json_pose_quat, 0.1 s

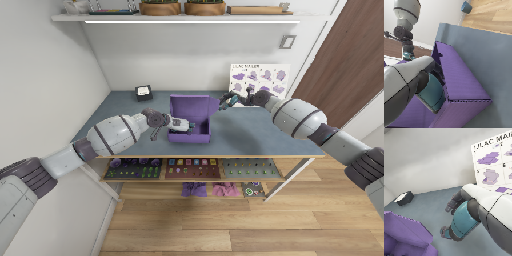R 906 -179 945, 4 78 -63, 100 -4 1, 46, tips 22 25 153, 30 91 155, 6 92 155. L 792 53 844, 59 -11 -80, 8 99 -8, 56, tips 20 -20 153, 30 -96 155, 5 -96 155. Base. Head 0 45. Camera 191 0 1448, 71 0 -70, 0 -100 0
{"right": {"position": [0.906, -0.179, 0.945], "rotation": [0.293, -0.650, -0.626, -0.316], "gripper": 0.046, "thumb": [0.022, 0.025, 0.153], "index": [0.030, 0.091, 0.155], "middle": [0.006, 0.092, 0.155]}, "left": {"position": [0.792, 0.053, 0.844], "rotation": [0.312, 0.025, 0.949, -0.048], "gripper": 0.056, "thumb": [0.020, -0.020, 0.153], "index": [0.030, -0.096, 0.155], "middle": [0.005, -0.096, 0.155]}, "base": [0.000, 0.000, 0.000], "head": [0.002, 0.784]}

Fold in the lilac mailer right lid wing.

{"right": {"position": [0.905, -0.175, 0.940], "rotation": [0.294, -0.650, -0.626, -0.315], "index": [0.030, 0.092, 0.155], "middle": [0.006, 0.091, 0.155]}, "left": {"position": [0.792, 0.054, 0.819], "rotation": [0.300, 0.028, 0.953, -0.038], "gripper": 0.057, "thumb": [0.033, -0.020, 0.154], "index": [0.035, -0.098, 0.156]}, "head": [0.000, 0.784]}
